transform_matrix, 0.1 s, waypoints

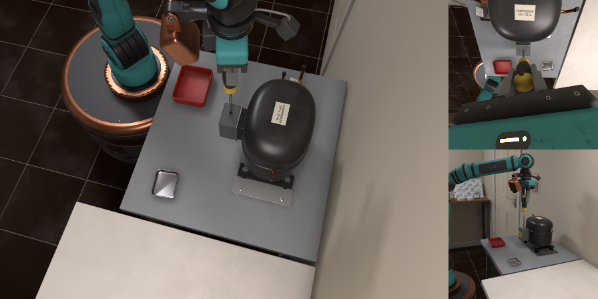R 650 -127 315, 0 0 -100, 61 -79 0, 31. Camera 876 -419 864, -24 27 -93, 79 61 -3
matrix: 0.790 0.613 0.001 0.650 0.613 -0.790 -0.005 -0.127 -0.002 0.004 -1.000 0.315; gripper: 0.031

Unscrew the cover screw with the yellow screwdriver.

matrix: 0.752 0.660 0.000 0.649 0.660 -0.752 -0.004 -0.126 -0.003 0.004 -1.000 0.308; gripper: 0.022
